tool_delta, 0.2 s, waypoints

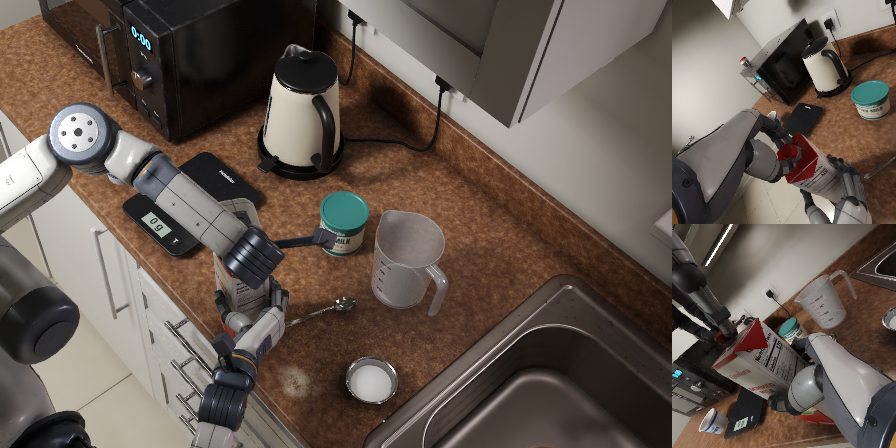R -57 1115 729, -41 20 89, 91 1 42, 61, tips 13 10 124, 21 85 125, 5 86 126, -13 88 122, -27 88 110. L -60 1000 731, -6 98 20, 29 21 -93, 20, tips 15 -29 125, 24 -64 125, 6 -64 125, -10 -43 56, -22 -41 51. Camera 1248, 7 79 61, 100 -8 0

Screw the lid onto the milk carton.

R498499501500499500485t499526496i499486499m500491499r500498500l500501499 L500498500500500500485t501488497i499506498m500504498r500500500l501501501
